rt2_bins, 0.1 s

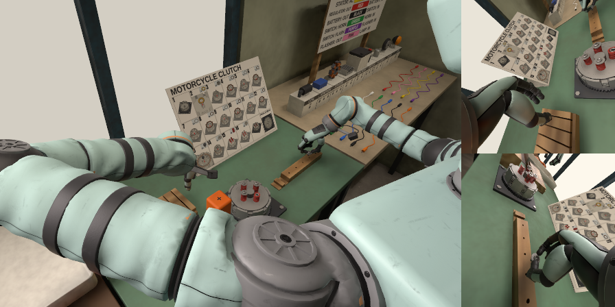R 518 -285 56, 0 -1 -100, 38 93 0, 5, tips 14 26 90, 15 51 91, 6 37 54. L 470 168 151, 0 0 -100, -89 46 0, 28, tips 13 -19 104, 20 -59 106, 6 -59 105. Base. Camera -42 341 709, 66 -37 -65, -45 -89 6

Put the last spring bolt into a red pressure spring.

0 121 144 136 128 129 132 250 128 128 128 128 128 128 128 128 128 128 128 128 128 128 128 167 128 128 128 128 128 128 128 128 128 128 128 128
